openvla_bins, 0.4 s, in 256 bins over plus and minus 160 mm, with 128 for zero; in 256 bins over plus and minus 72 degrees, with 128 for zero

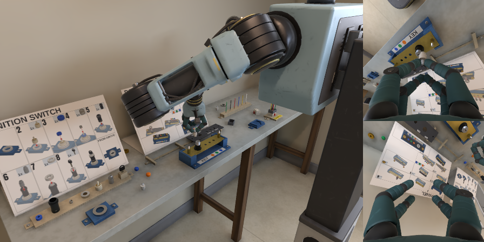R 89 -227 1139, -54 70 46, -21 43 -88, 37, tips 19 -26 131, 19 27 131, -19 26 131, -19 -26 131. L 49 21 1039, 3 70 72, -99 10 -6, 3, tips 18 8 130, 19 -11 130, -19 -4 131, -19 7 131. Base. Camera 1454, 1 -90 -44

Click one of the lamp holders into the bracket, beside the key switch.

128 128 128 128 128 128 84 128 128 128 128 128 128 128 128 128 128 128 128 161 144 180 145 164 150 1 128 128 128 128 128 128 128 128 128 128 128 128 128 128 128
